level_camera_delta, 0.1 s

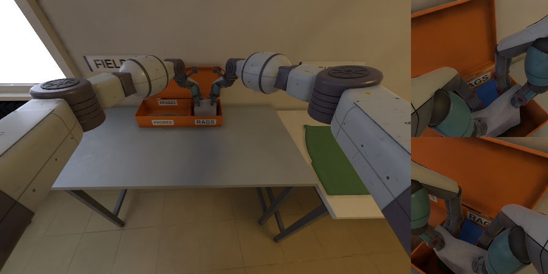R 40 483 779, -30 92 -25, -18 20 96, 0, tips 22 49 152, 29 69 153, 6 70 153. L -43 485 773, 30 92 -26, -17 -22 -96, 1, tips 22 -49 152, 30 -70 154, 5 -71 154. Base. Head 0 45. Camera 1447, 0 71 71, 100 0 0

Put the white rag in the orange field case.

R500503505501500500499t502518493i500488495m500495498 L500504504502500500499t501482493i499513495m500506497 B500500500
